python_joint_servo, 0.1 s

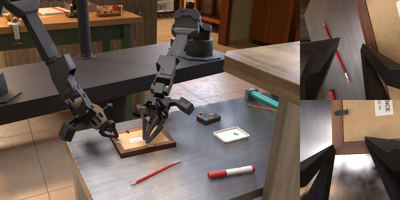R joints 30 34 116 74 31 55, 384 -169 751, 2 59 -81, 100 -3 1, 40. L joints 52 67 46 2 19 87, 501 -109 771, 44 -60 -67, -40 54 -74, 29. Camera 1207 -561 1257, -77 50 -40, 55 84 0
right.servo_j([0.518, 0.593, 2.023, 1.299, 0.544, 0.958])
right.gripper.move(0.040)
left.servo_j([0.915, 1.167, 0.798, 0.043, 0.336, 1.516])
left.gripper.move(0.029)

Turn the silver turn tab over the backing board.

right.servo_j([0.518, 0.598, 2.018, 1.285, 0.544, 0.974])
left.servo_j([0.915, 1.183, 0.779, 0.043, 0.342, 1.516])
